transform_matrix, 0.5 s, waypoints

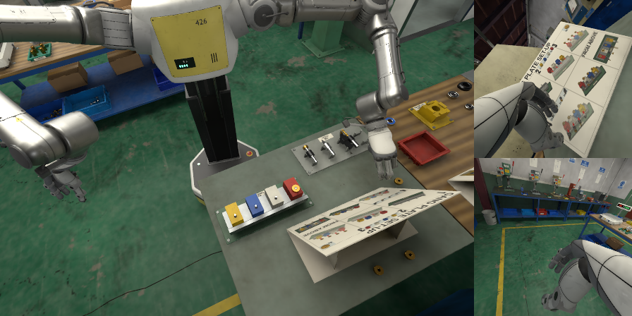R 541 -400 337, 35 -13 -93, -49 -87 -7, 51, tips 13 17 134, 26 84 135, 7 84 136, -11 43 71. L 570 552 135, 39 25 -88, -91 26 -33, 39, tips 14 -23 134, 25 -78 135, 7 -79 136, -11 -44 71. Base. Camera 886 43 880, -55 3 -84, 18 98 -9
right matrix: 0.800 -0.485 0.353 0.541 -0.473 -0.872 -0.126 -0.400 0.369 -0.066 -0.927 0.337; gripper: 0.051; thumb: 0.013 0.017 0.134; index: 0.026 0.084 0.135; middle: 0.007 0.084 0.136; ring: -0.011 0.043 0.071
left matrix: -0.147 -0.907 0.394 0.570 -0.933 0.259 0.249 0.552 -0.328 -0.331 -0.885 0.135; gripper: 0.039; thumb: 0.014 -0.023 0.134; index: 0.025 -0.078 0.135; middle: 0.007 -0.079 0.136; ring: -0.011 -0.044 0.071
base: 0.000 0.000 0.000

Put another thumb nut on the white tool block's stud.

right matrix: 0.800 -0.485 0.353 0.541 -0.474 -0.872 -0.126 -0.400 0.368 -0.066 -0.927 0.338; gripper: 0.050; thumb: 0.013 0.018 0.134; index: 0.026 0.085 0.135; ring: -0.011 0.044 0.071
left matrix: -0.244 -0.944 0.223 0.575 -0.945 0.283 0.165 0.637 -0.219 -0.171 -0.961 0.118
